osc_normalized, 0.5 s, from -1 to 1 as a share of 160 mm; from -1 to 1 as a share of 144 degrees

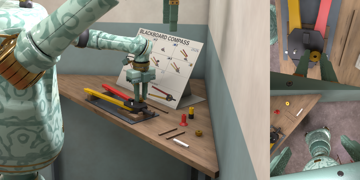R 472 -85 444, 0 0 -100, -10 -100 0, 110. L 464 295 74, 0 1 -100, 93 38 1, 23. Base. Camera 169 -1223 662, 17 93 -34, 98 -17 0

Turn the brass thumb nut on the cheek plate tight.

[0.000, 0.000, 0.000, 0.000, 0.000, 0.000, -1.00, 0.000, 0.003, 0.002, 0.000, -0.005, 0.388, 0.31, 0.000, 0.000, 0.000]
